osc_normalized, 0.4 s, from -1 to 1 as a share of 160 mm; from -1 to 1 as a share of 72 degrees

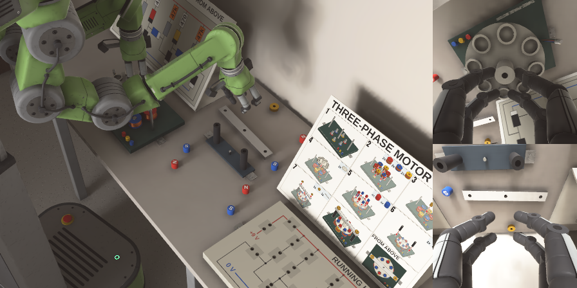R 481 -395 926, 28 -6 -96, 24 97 1, 26, tips 19 -21 146, 18 21 146, -18 20 146, -18 -21 147. L 368 -105 929, 0 1 -100, 63 77 1, 24, tips 19 19 147, 18 -20 147, -18 -14 145, -18 12 145. Base. Camera -427 -1011 2005, 52 40 -75, 62 -79 0

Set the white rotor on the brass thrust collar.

[-0.409, -0.657, -0.140, 0.000, 0.001, 0.010, 0.58, 0.000, 0.000, 0.000, 0.000, 0.000, 0.000, 0.000, 0.000, 0.000, 0.000, 0.000, 0.000, -0.005, -0.002, -0.007, 0.000, 0.000, 0.000, 0.89, 0.000, -0.058, -0.022, 0.000, 0.083, -0.036, 0.000, 0.084, -0.034, 0.000, -0.074, -0.034, 0.000, 0.000, 0.000]
